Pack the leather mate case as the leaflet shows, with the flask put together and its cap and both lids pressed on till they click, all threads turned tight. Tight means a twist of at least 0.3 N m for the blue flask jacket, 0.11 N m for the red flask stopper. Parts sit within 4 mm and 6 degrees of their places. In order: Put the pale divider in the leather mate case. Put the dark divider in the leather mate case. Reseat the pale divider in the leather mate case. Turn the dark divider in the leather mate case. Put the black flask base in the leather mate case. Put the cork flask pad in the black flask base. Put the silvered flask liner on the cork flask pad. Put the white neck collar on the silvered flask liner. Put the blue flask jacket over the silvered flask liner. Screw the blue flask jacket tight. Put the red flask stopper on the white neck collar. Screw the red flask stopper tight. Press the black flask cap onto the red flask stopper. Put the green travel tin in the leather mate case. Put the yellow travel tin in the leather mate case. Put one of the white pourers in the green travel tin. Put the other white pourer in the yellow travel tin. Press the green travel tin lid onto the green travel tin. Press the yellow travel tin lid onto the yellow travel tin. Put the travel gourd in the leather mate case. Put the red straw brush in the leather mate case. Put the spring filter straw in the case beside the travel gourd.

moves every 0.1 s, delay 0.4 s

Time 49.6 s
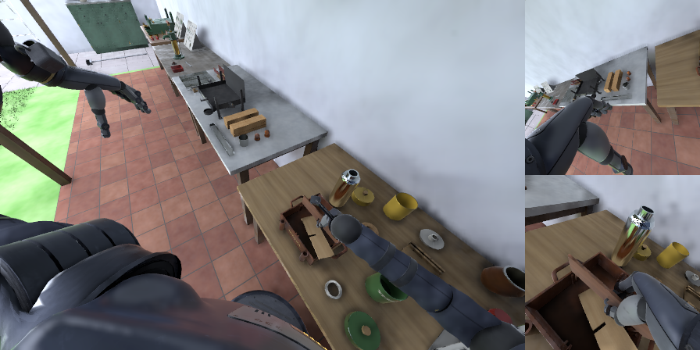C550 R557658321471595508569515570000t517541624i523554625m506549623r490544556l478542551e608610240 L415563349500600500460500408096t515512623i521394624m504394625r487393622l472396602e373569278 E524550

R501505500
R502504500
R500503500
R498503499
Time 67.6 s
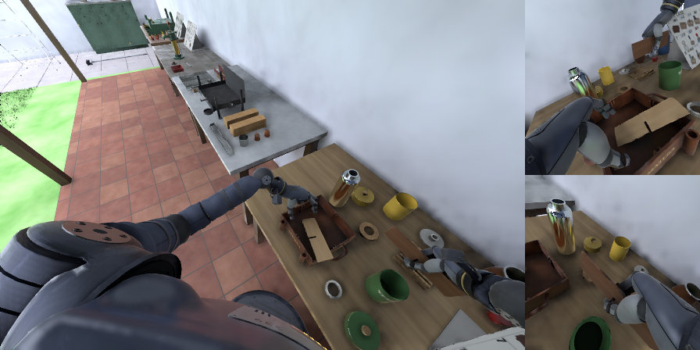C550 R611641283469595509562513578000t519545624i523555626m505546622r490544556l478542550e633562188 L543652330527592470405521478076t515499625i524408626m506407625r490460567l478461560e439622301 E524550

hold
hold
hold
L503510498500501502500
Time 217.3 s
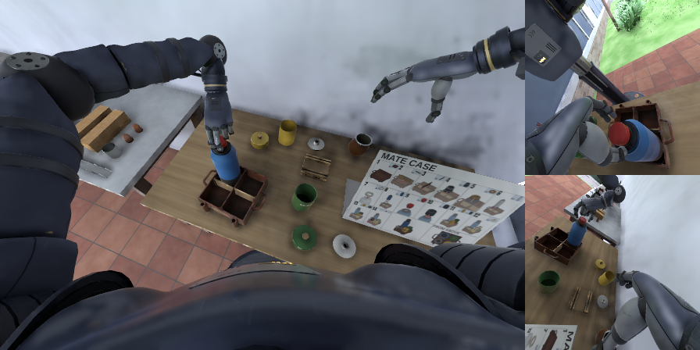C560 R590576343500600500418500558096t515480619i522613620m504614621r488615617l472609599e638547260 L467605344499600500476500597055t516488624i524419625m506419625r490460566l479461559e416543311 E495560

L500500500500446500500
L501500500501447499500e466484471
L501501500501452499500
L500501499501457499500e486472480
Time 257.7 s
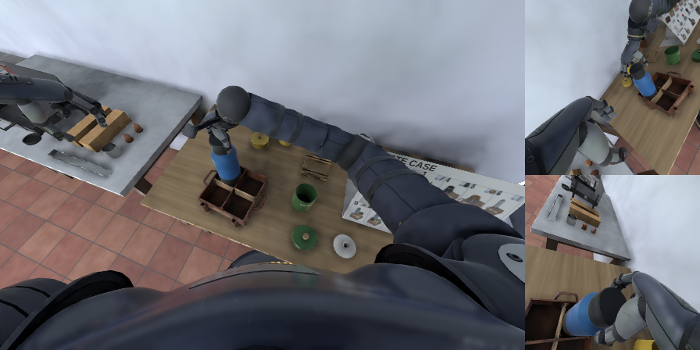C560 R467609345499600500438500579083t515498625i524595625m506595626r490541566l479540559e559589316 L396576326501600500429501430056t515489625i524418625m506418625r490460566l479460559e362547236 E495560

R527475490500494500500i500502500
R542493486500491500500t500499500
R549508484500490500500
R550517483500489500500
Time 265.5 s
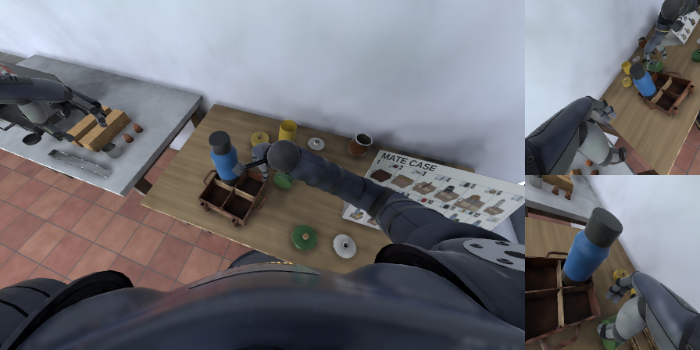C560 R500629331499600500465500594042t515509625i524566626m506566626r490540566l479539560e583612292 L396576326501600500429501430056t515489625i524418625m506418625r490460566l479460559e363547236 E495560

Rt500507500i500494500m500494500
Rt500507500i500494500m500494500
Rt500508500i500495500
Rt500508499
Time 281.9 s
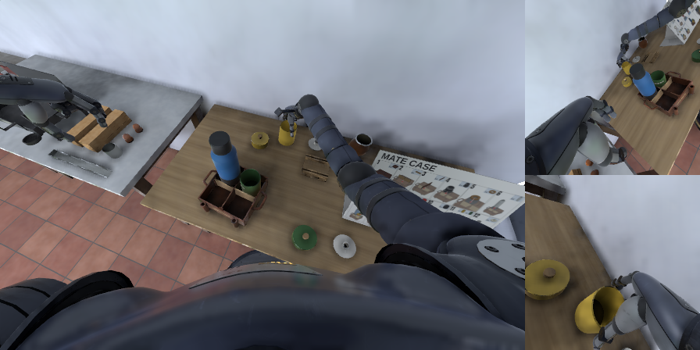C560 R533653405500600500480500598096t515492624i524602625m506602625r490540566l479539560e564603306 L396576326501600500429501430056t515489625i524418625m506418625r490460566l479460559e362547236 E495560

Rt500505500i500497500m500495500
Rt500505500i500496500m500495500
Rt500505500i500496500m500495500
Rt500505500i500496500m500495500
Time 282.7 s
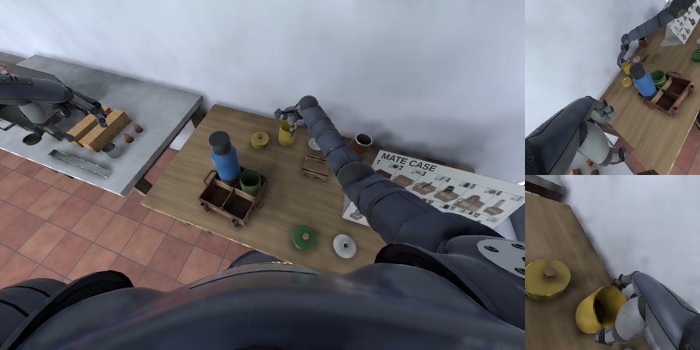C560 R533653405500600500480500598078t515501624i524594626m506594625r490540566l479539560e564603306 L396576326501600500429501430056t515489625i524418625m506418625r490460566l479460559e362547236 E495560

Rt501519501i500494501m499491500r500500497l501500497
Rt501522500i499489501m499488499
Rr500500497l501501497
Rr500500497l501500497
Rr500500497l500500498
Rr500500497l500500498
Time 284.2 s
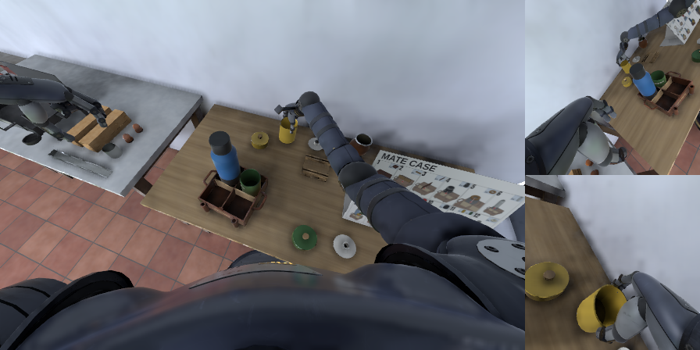C560 R533647405501600500480500598075t515504625i523594626m506593625r491541557l479540552e565603306 L396576326501600500429501430056t515489625i524418625m506418625r490460566l479460559e362547236 E495560

R492467459499489500500
R491472455499488500500
R489475452499488500500
R488478451499488500500
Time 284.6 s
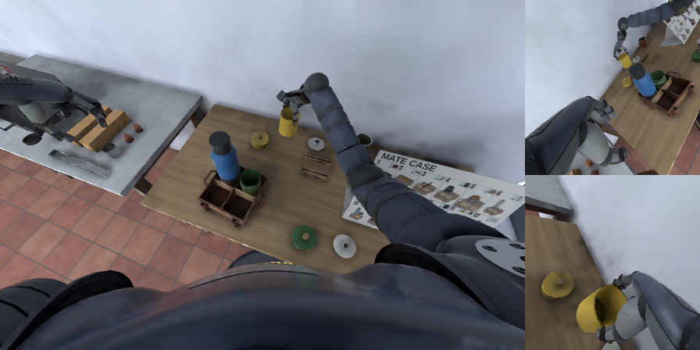C560 R531627396500600501472499596075t515504625i523594626m506593625r490542556l478541551e571604304 L396576326501600500429501430056t515489625i524418625m506418625r490460566l479460559e362547236 E495560

R486479452499487500500
R483479453499487500500
R480479454499487500500
R477479456499487500500
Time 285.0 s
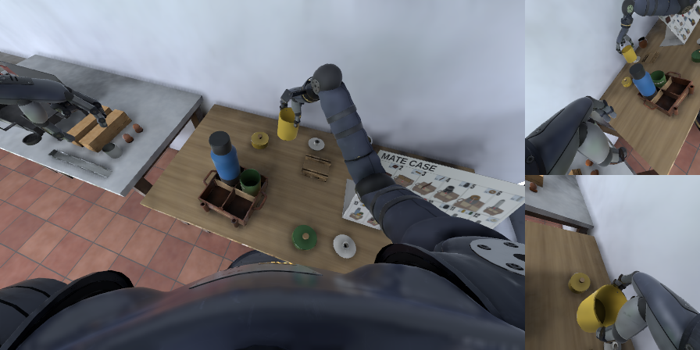C560 R527613377500600501456499590075t515504625i523593626m506593625r490543556l478542551e577607299 L396576326501600500429501430056t515489625i524418625m506418625r490460566l479460559e362547236 E495560

R475479457499486500500e498491511
R472478459500486500500e505481518
R470478461500487500500e507473523
R467479462499487500500e502467526
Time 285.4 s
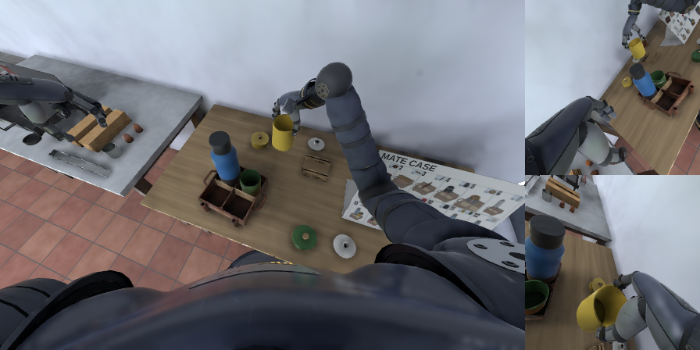C560 R520604356500600501440499580075t515504625i523593626m506593625r490543556l478542551e578609297 L396576326501600500429501430056t515489625i524418625m506418625r490460566l479460559e362547236 E495560

R464480463499487500500e497464528
R462486464499487501500e487472524
R461495465499487501500e481481518
R463512468499488501500e483492509
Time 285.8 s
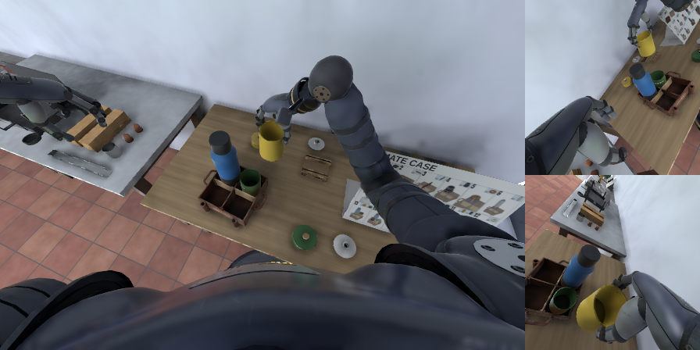C560 R508593339500600502425499566075t515504625i523593626m506593625r490543556l478542551e580602304 L396576326501600500429501430056t515489625i524418625m506418625r490460566l479460559e362546236 E495560

R469529472499490500500e487507499
R478542478499492500500
R484548485500494501500
R490553491500496501500
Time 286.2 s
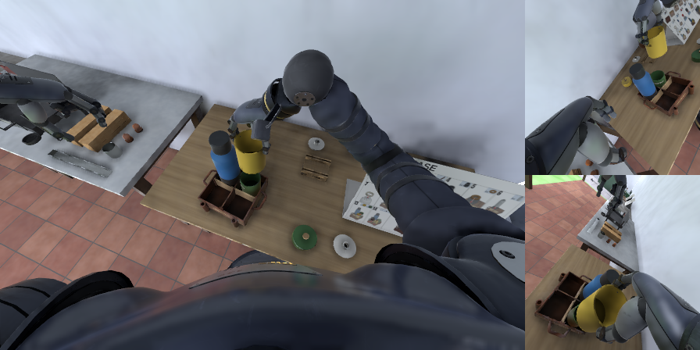C560 R490588321500600501412500548075t515504625i523594626m506593625r490543556l478542551e574590314 L396576326501600500429501430056t515489625i524418625m506418625r490460566l479460559e363546236 E495560

R493554494
R496554496500499501500
R498552497
R499542498500499500500
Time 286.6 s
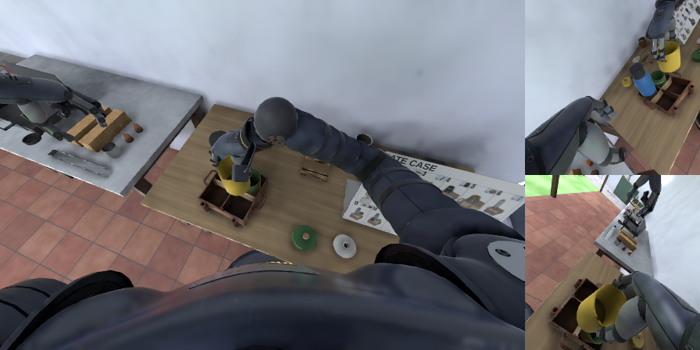C560 R481604313501600501408500539075t515504625i523594626m506593625r490543556l478542551e572597310 L396576326501600500429501430056t515489625i524418625m506418625r490460566l479460559e362547236 E495560

R500530499
R500517500
R500506500
hold
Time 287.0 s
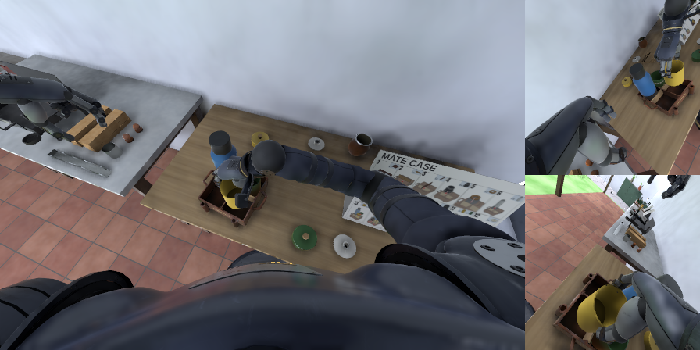C560 R479627311500600500407500537075t515504625i523593626m506593625r490543556l478542551e577607300 L396576326501600500429501430056t515489625i524418625m506418625r490460566l479460559e362547236 E495560

hold
hold
R501512500
R501524501
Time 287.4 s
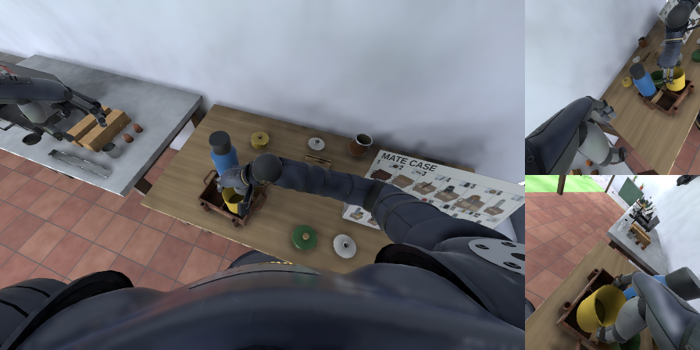C560 R479635311500600500407500536075t515504625i523593626m506593625r490543556l478542551e578610296 L396576326501600500429501430056t515489625i524418625m506418625r490460566l479460559e362547236 E495560

R501530500
R500530500
R500524500500500501500
R500516500
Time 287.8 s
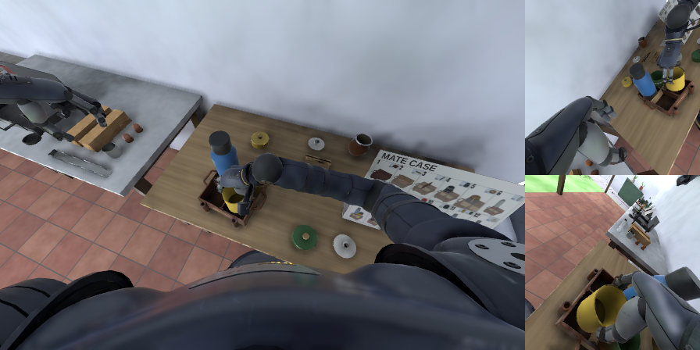C560 R479637311500600501407500536075t515504625i523593626m506593625r490543556l478542551e579610296 L396576326501600500429501430056t515489625i524418625m506418625r490460566l479460559e362547236 E495560

R501509500
hold
hold
hold
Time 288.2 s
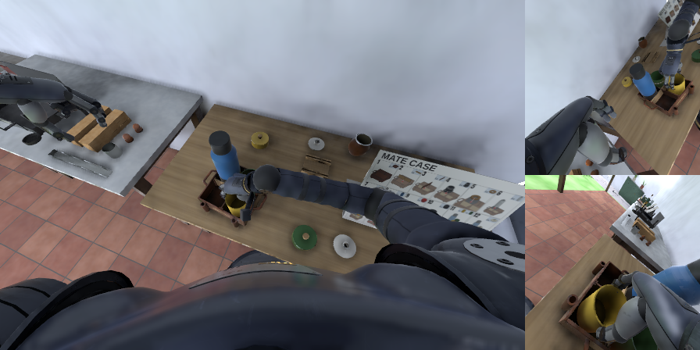C560 R479649311500600500407500536075t515504625i523593626m506593625r490543556l478542551e580613291 L396576326501600500429501430056t515489625i524418625m506418625r490460566l479460559e362547236 E495560

Rt500510500i500495500m501494500
Rt500499500i500499500m500499500
Rt500499500i500502500m500502500
Rt500498500i500503500m500503500
Rt500497500i500501501m500504500
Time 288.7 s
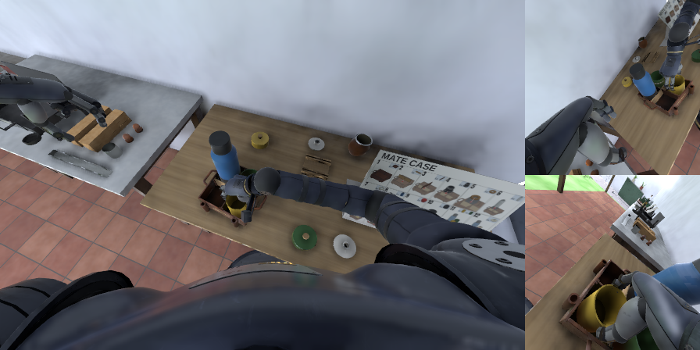C560 R479651311499600500407499536075t515504625i523594626m506593625r490543556l478542551e580614290 L396576326501600500429501430056t515489625i524418625m506418625r490460566l479460559e362547236 E495560

Rt500491500i500507499m500507500r500499502l500499501
Ri500506499r500497503l501497503
Ri500503500r500499505l500499504
Rt500498500i500501500r500499503l500499503
Rr500500502l500501504
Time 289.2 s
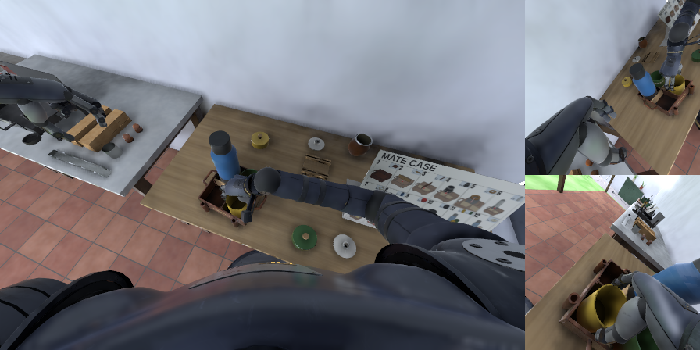C560 R479651311499600500407499536084t515499624i524597626m506598625r490543556l478542551e580614290 L396576326501600500429501430056t515489625i524418625m506418625r490460566l479460559e362547236 E495560

Rr500500502l501499504
Rr500500502l501499504
Rr500500502
Rr500500502
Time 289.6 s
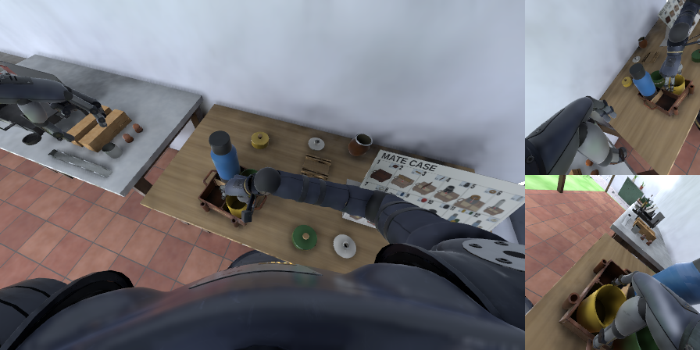C560 R479651311499600500407499536096t515492624i524602625m506602625r490541561l478540555e581614290 L396576326501600500429501430056t515489625i524418625m506418625r490460566l479460559e362547236 E495560

Rr500500502
R500494500t500509500i500492500m500492500r500500502
R500481500t500513500i500488500m500488500
R504468502500502500500t500511500i500489500m500488500
R512461506500506499500t500511500i500489500m500488500
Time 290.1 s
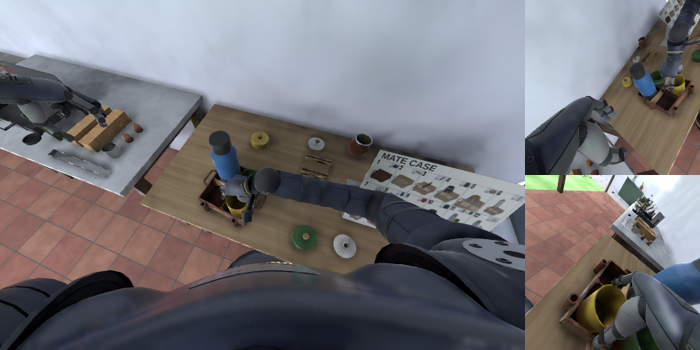C560 R479651311499600500407499536096t515491624i524602625m506602625r490541564l479539559e580614290 L396576326501600500429501430056t515489625i524418625m506418625r490460566l479460559e362547236 E495560

R524468512499511500500t500513500i500489500m500488500
R537486519499517500500t500513500i500489500m500488500
R546501523500521500500t501500500i500500499m500499500
R548509525500522500500t501505499i500497499m500497499r500500499l500500499
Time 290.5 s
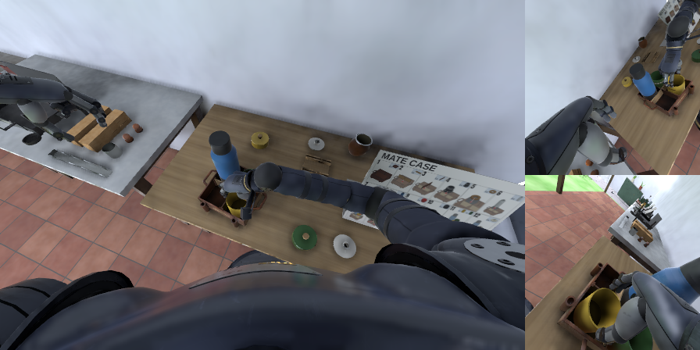C560 R480640312499600500408499539070t515504624i524589626m506590625r490541566l479539560e581611294 L396576326501600500429501430056t515489625i524418625m506418625r490460566l479460559e362547236 E495560

R547513525500522500500t500501500i500496500m500496500r500500501l501500500e533492482
R546514526500522499500t500504500l501500500
R545514527500522499500i500499500m500499500r500500501
R544514530500523500500t500511499i500496500m500496499r500500498l500500498
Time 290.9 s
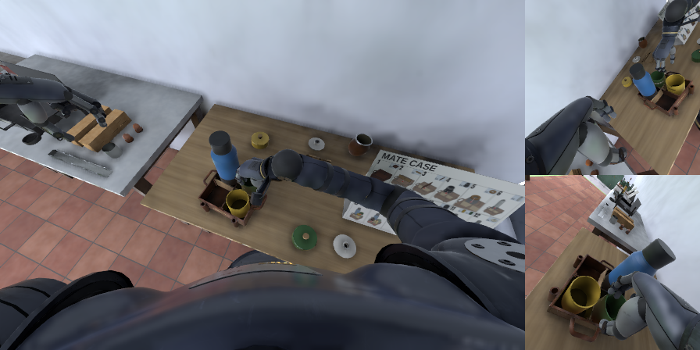C560 R494634319499600500419499558049t515515625i524579625m506579625r490541566l479539560e591609290 L396576326501600500429501430056t515489625i524418625m506418625r490460566l479460559e362547236 E495560

R542513533500523500500t500502500i500499500m500499500r500499500l499500500
R540513535500523499500t500506499i500495500m500496500r500500499l500500499
R538514537500523499500t500496500i500501500m500501500r500500501l500500501
R537514539501523500500i500501500
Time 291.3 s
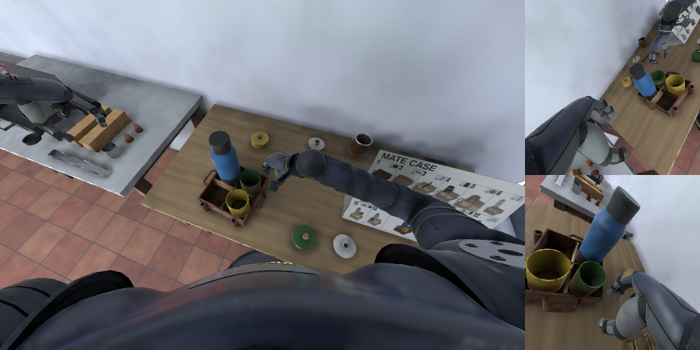C560 R517640332500600500447500585042t515519624i524576625m506575625r490541566l479539559e606605281 L396576326501600500429501430056t515489625i524418625m506418625r490460566l479460559e362547236 E495560

R535513540501522500500
R534513540500522499500
R533513541500523499500e488502513
R532513543501523499500e485501516
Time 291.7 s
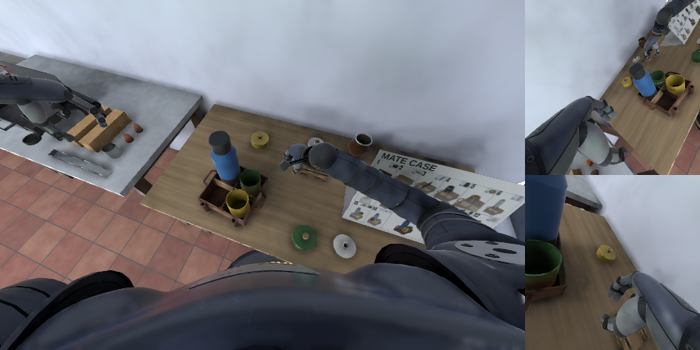C560 R533645346500600499475501597034t515524624i524572625m506572625r490540565l479539559e607605279 L396576326501600500429501430056t515489625i524418625m506418625r490460566l479460559e362547236 E495560

R531513544501522500500
R530513544501522500500
R529513544501522499500
R528512544500522499500
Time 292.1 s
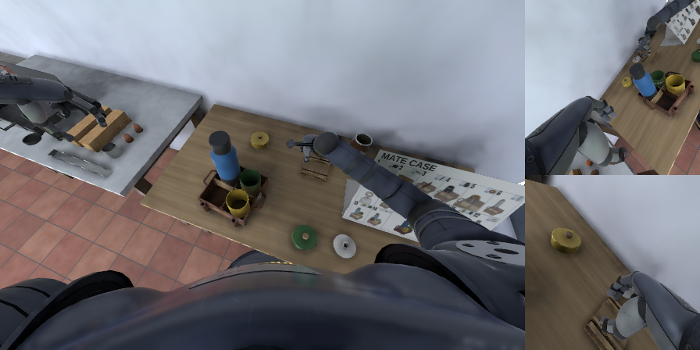C560 R550652366500600499514501599039t515520624i524574625m506574625r490540566l479539559e602606284 L396576326501600500429501430056t515489625i524418625m506418625r490460566l479460559e362546236 E495560

R524511540500519500500
R518508532501515500500
R511505520501510499500
R504502508
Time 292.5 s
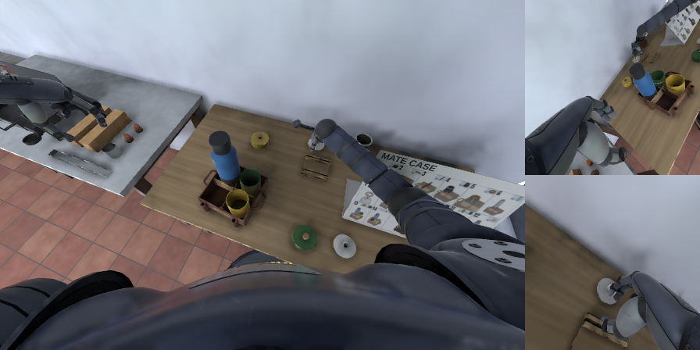C560 R563657385500600500546500589039t515520624i524574625m506574625r490540566l479539559e590606294 L396576326501600500429501430056t515489625i524418625m506418625r490460566l479460559e362547236 E495560

hold
hold
hold
R499512500
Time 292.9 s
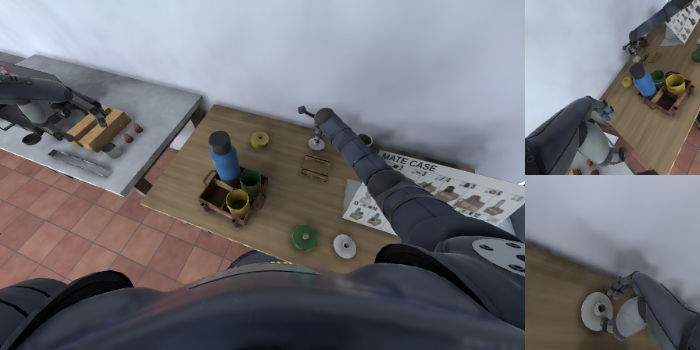C560 R571660396500600499563501578039t515520624i524574625m506574625r490540566l479539559e582603301 L396576326501600500429501430056t515489625i524418625m506418625r490460566l479460559e362547236 E495560

R499522500
R499523500
R500518500501499500500
R500511500
